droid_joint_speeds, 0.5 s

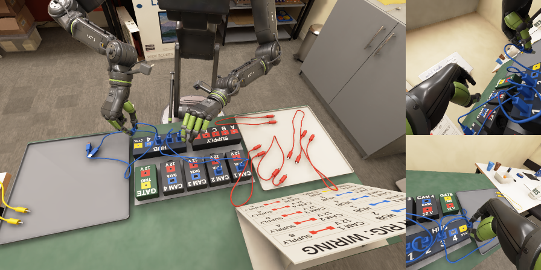R joints 61 38 -74 95 28 -70 95, 595 -157 124, 18 26 -95, 88 -47 4, 5, tips 14 30 125, 16 55 126, 6 45 63, -10 42 56, -22 41 51. L joints 31 21 -44 87 -4 -15 29, 626 29 145, 70 -28 -65, -50 45 -74, 12, tips 15 -27 124, 15 -66 125, 6 -43 74, -10 -41 66, -21 -39 59. Torso joints 433. Base. Camera 937 68 625, -57 1 -82, -6 100 5

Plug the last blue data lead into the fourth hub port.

[-0.16, -0.22, 0.09, 0.03, -0.40, -0.39, 0.73, 1.00, 0.002, 0.001, -0.002, 0.000, 0.000, 0.000, 0.000, 0.000, 0.000, 0.000, 0.000, 0.000, 0.000, 0.000, 0.000, 0.00, 0.00, 0.00, 0.00, 0.00, 0.00, 0.00, 0.87, 0.000, 0.000, 0.000, 0.000, 0.000, 0.000, 0.000, 0.000, 0.000, 0.000, 0.000, 0.000, 0.000, 0.000, 0.000, -0.001, 0.000, 0.000, 0.000]
